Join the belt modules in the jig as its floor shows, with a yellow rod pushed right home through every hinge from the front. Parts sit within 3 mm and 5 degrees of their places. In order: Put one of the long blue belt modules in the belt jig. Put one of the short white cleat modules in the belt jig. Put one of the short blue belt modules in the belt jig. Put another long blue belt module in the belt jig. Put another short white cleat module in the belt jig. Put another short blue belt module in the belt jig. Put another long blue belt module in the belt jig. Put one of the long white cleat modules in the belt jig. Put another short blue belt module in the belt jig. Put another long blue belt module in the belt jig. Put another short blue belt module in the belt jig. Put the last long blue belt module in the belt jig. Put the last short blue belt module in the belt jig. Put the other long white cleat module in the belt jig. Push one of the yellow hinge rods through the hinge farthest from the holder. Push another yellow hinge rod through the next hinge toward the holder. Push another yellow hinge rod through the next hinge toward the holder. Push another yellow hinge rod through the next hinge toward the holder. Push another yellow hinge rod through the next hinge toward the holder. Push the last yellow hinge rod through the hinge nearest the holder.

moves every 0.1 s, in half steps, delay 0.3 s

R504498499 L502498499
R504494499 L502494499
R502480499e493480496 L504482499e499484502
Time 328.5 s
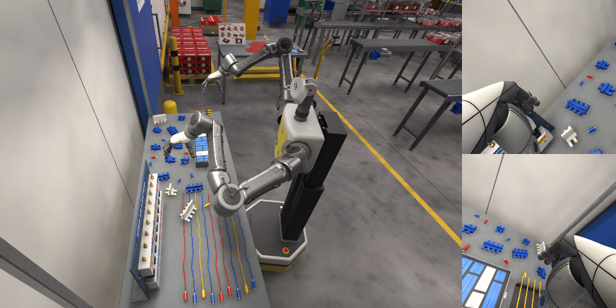C543 R480676602500600500400501509104t509490633i525612635m507613635r489613631e590606622 L449683455500600500600500492104t509510633i525388635m506387635r489387631e507666376

R502464499e493462496 L504464499e498468501
R503450497e495452497 L503450497e499456502
R505446497e495454497 L503448497e497454503
R504448499e495454495 L502450499e497456503
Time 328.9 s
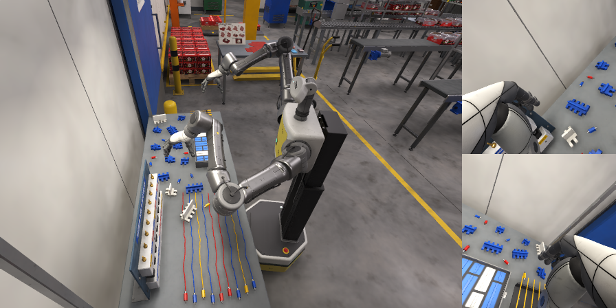C543 R480672602501600500400501509104t509490633i525612635m507613635r489613631e590603622 L449679455500600500600500492104t509510633i525388635m506387635r489387631e506662377

R502454499e495456495 L502454499e497460503
R502460499e493458496 L502458499e499462502
R502462499e493458498 L502460499e499462502
R504462499e493456498 L502462499e498464501
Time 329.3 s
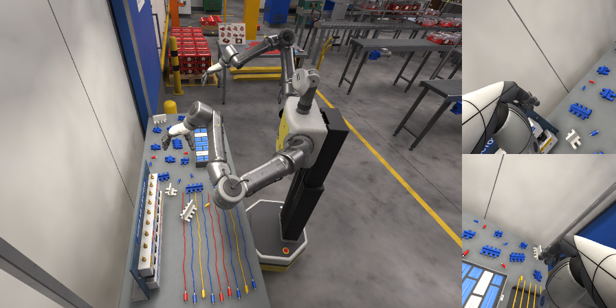C543 R480661601500600500400501509104t509490633i525612635m507613635r489613631e590593622 L449668455500600500600500492104t509510633i525388635m506387635r489387631e506653377

R504470499e491456498 L504472499e500468500
R504484499 L503486497
hold
hold
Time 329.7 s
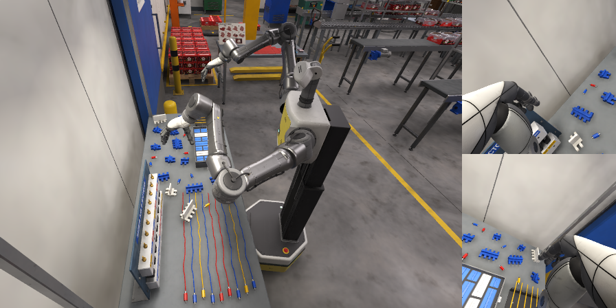C543 R480654602501600500400501509104t509490633i525612635m507613635r489613631e590585622 L449661455500600500600500492104t509510633i525388635m506387635r489387631e506644377

hold
hold
hold
Ri499500500m500493500r500499500
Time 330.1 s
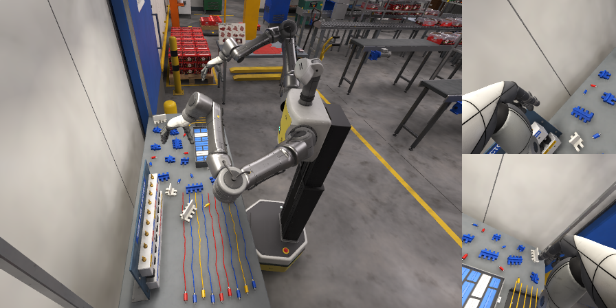C543 R480654602501600500400501509104t509490633i525612635m507613635r489613631e590584622 L449661455500600500600500492104t509510633i525388635m506387635r489387631e507644376

Ri496500500m499472494r499479500
Ri493500500m499446474r499445485 L502498499
Ri493500499m500446451r500438458
Rm501469458r501459444
Ri498502499m501490475r502486459
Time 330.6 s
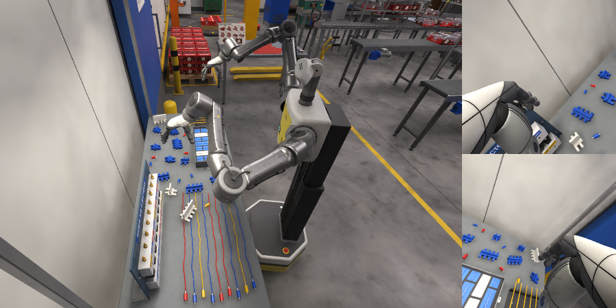C543 R480654602501600500400501509096t509490633i522612635m506591632r488598632e590584623 L449660455500600500600500492104t509510633i525388635m506387635r489387631e507644376

hold
Rm500499495r501500495
Rt501504501i499500500r500500498 L503498495
Rt501507501i500496500 L507500473
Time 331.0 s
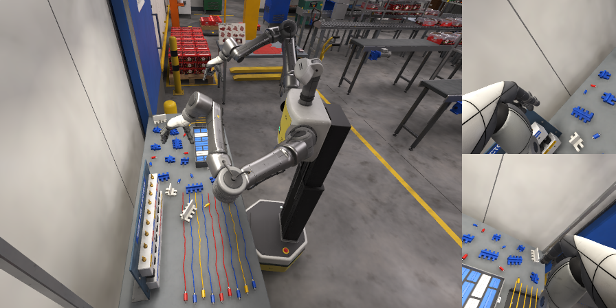C543 R480654602501600500400501509072t509490633i516608635m506547584r489543574e590584623 L449660455500600500600500492104t509510633i525388635m506387635r489387631e507644376

Rt501509500i500493500 L513500447
Rt501510500i500491500 L519498418
Rt502510500i500491500 L527498400
Rt502510500i500490500 L534498394
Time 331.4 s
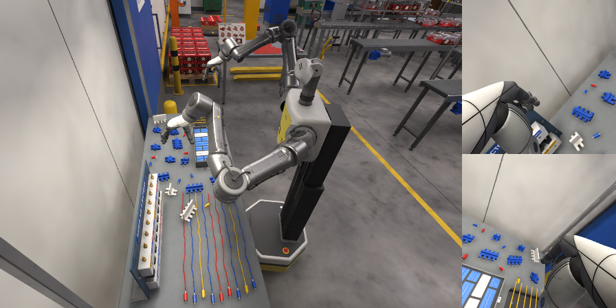C543 R480654602501600499400501509064t510496634i516605636m506547580r489543571e590584623 L449661452500600500600500492104t509510633i525388635m506387635r489387631e510644372

Rt502510500i500490500 L537498397
Rt502511500i500490500 L538498401
Rt502510500i500490500 L540498402
Rt501509500i500489500 L544498403
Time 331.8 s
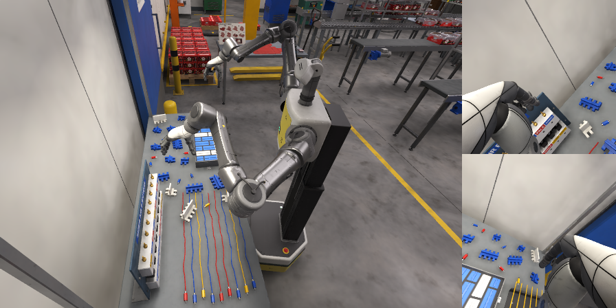C543 R480653601501600500400501509045t512508634i516593636m507547580r489543571e590584623 L455661431500600500600500492104t509510633i525388635m506387635r489387631e528642356

Rt501508500i500489500 L551498404
Rt501507500i500494500 L556498406
Rt499497500 L558498408
Rt500506499i501489498m500501499r500500499 L562498413e641354533
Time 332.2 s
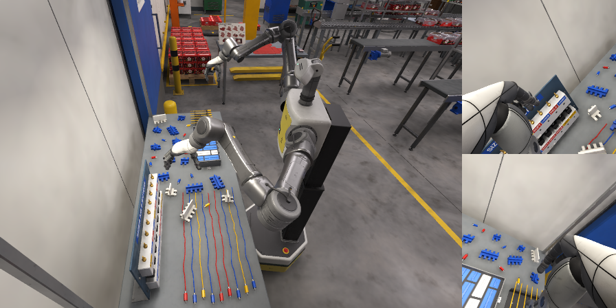C543 R480653601501600500400501509026t514521634i516580636m507547580r489543571e590584623 L463661410500600500600500491104t509510633i525388635m506387635r489387631e554631345

Rt500500501i500498500m500501500r500501500 L565496416e624368552
Rt501504500r500500501 L567494418e608402554
Rt500506499i500496499r500500499 L569496417
Rt500502500i499501500r500499500 L572498421
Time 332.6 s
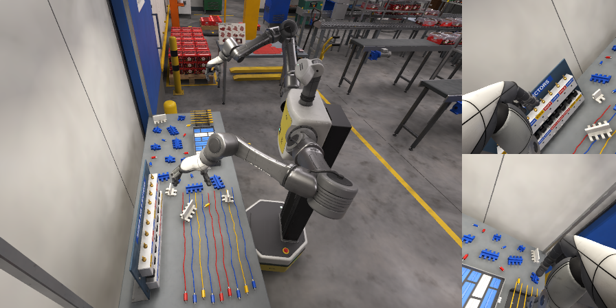C543 R480653601501600500400501509017t514525634i517570635m507547579r489543571e590584622 L475661391500600500600500491104t509510633i525388635m506387635r489387631e584602351

L571498425
Rr500500501 L561498442
Ri500502500 L543498461
Ri500501500 L524500481
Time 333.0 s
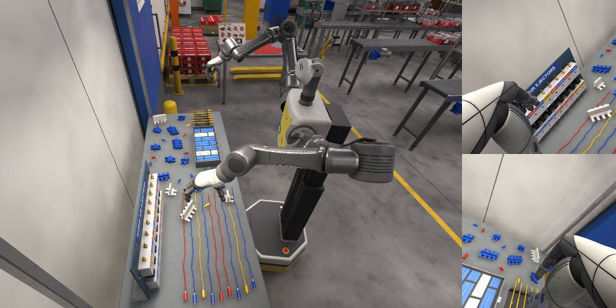C543 R480654601501600500400501509015t515529634i516571635m507547580r489543571e590584622 L490661374500600500600501491104t509510633i525388635m506387635r489387631e603591360

hold
hold
L501498502500500500500
hold
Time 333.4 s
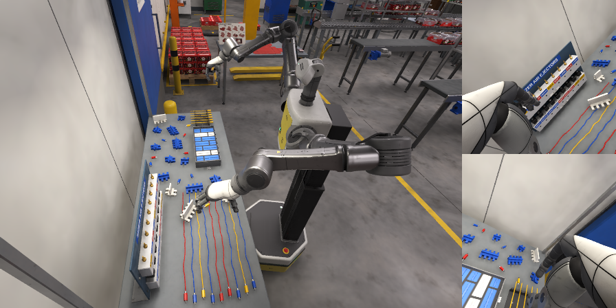C543 R480653601501600500400501509017t515527634i516573635m507548580r489543572e589584622 L497661366500600500600500492104t509510633i525388635m506387635r489387631e608591362

hold
R506498500 L506496500
R506498500
L504496501
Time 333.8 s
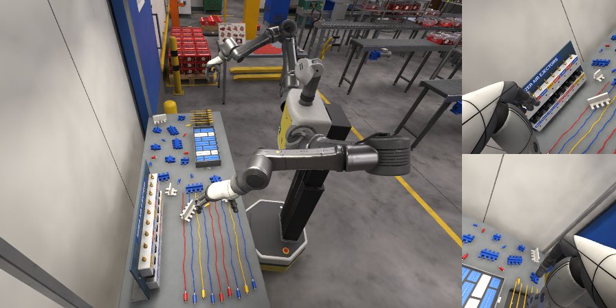C543 R480653601501600500400501509017t515527634i516574635m507548580r489543572e590584622 L497661367500600500600500492104t509510633i525388635m506387635r489387631e608591362

R504498501
hold
hold
hold
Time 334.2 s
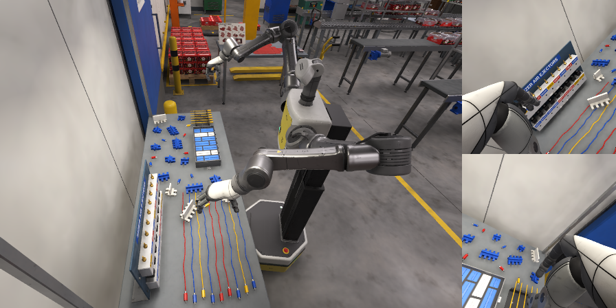C543 R481653601501600500400501509017t515527634i516574635m507548580r489543572e590584623 L498660367500600500600500492104t509510633i525388635m506387635r489387631e609591362

R503496503
R505494509497502503500
R504492515495504503500
R506492521493504504500
R505490528489504505500
R504490530486506508500
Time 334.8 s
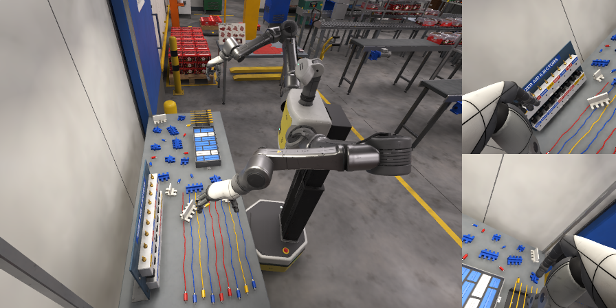C543 R481653602499600498400500510017t515527634i516574635m507548580r489543572e592586624 L497660366500600500600500492104t509510633i525388635m506387635r489387631e609591362

R504492532484506509500e519552540
R503496534481504507500e518564545
R502502532479504508500e512574546
R499508527477504508500e508582545
